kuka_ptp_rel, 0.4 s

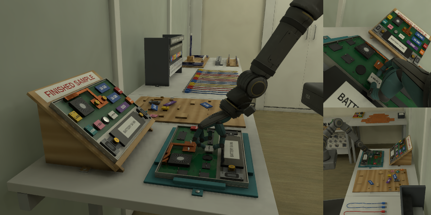R joints -39 51 -18 103 11 -7 31, 534 184 782, 2 17 -98, 99 -14 -1, 11, tips 14 23 91, 14 54 92, 5 38 53. Torso joints 557. Base. Camera 622 885 1124, 6 -95 -30, -100 -6 -1

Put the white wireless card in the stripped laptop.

PTP_REL {A1 0.10, A2 0.60, A3 0.15, A4 -0.29, A5 0.09, A6 -0.30, A7 0.04}
GRIP(0.0)
SET_thumb({thumb_x 0.3, thumb_y 2.5, thumb_z -1.4})
SET_index({index_x 0.5, index_y -2.5, index_z -1.4})
